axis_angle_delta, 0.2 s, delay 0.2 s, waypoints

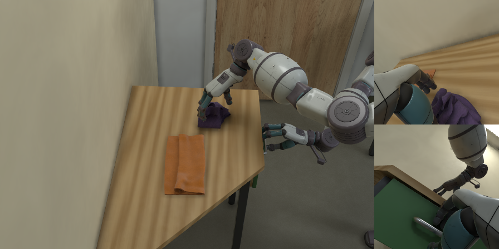R 697 -108 690, 88 -1 -47, 47 -1 88, 40, tips 21 28 153, 30 88 155, 6 88 154. L 896 -139 842, 2 1 -100, -79 -61 -2, 114, tips 21 9 153, 30 -125 154, 6 -125 154. Base. Camera 946 1125 2010, 3 -71 -71, -100 -5 0

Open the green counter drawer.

right position: 0.2 0.0 0.1; rotation: 0.07 0.41 -0.91 0.2; gripper: 4.4; thumb: 0.0 -0.1 0.0; index: 0.1 0.8 0.1; middle: 0.0 0.0 0.0
left position: 0.0 -0.1 -0.2; rotation: 0.06 0.00 1.00 9.0; thumb: 0.0 0.0 -0.1; index: 0.0 0.0 0.0; middle: 0.0 0.0 0.0
base: 0.1 0.0 0.0
